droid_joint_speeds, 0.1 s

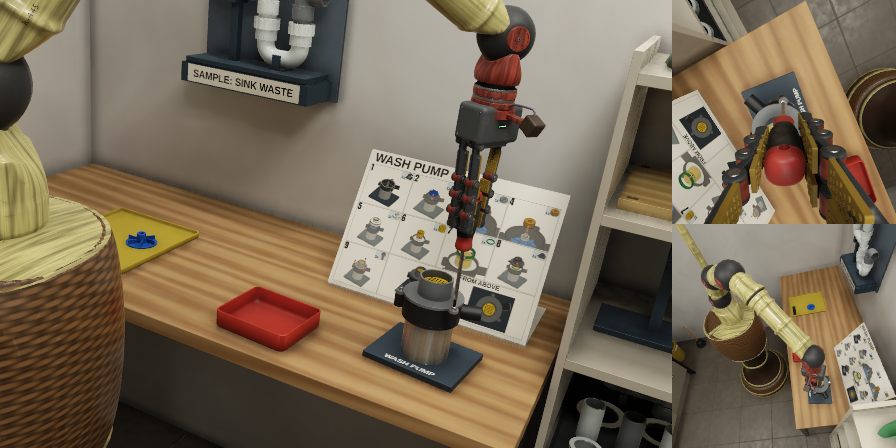R joints 53 31 23 67 0 59 -114, 451 -561 293, 0 1 -100, -88 48 1, 30. Torso joints 309. Base. Camera -635 -738 666, 88 32 -36, 38 -92 11

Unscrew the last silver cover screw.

[0.01, 0.00, 0.00, 0.00, -0.01, 0.00, -2.18, 0.84, 0.000, 0.000, 0.000, 0.00]
